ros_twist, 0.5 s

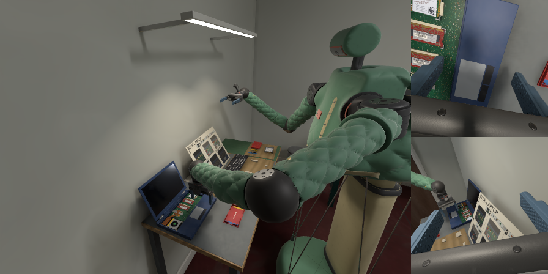R 635 -442 475, 62 77 -14, 78 -63 2, 110. L 754 160 83, 0 -14 -99, -95 32 -4, 97. Base. Camera 583 939 771, 15 -91 -38, -99 -14 -6

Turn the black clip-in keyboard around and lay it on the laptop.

right_twist: {linear: {x: 0.001, y: -0.002, z: -0.001}, angular: {x: 0.00, y: 0.00, z: 0.00}}
right_gripper: {position: 0.110}
left_twist: {linear: {x: -0.089, y: -0.216, z: 0.019}, angular: {x: -0.06, y: -0.39, z: 0.01}}
left_gripper: {position: 0.110}
cmd_vel: {linear: {x: 0.000, y: 0.000}, angular: {z: 0.000}}
